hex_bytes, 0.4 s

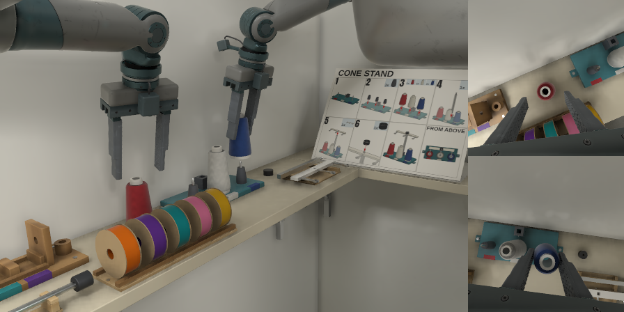R 5 220 1107, -20 97 17, 64 0 77, 48. L -190 228 839, -15 97 21, 82 0 58, 76. Base. Camera 365, -1 25 97, 100 4 0

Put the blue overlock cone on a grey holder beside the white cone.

7938049A780A7FF7E4B307F0800A0F8067FD7E468D800800800
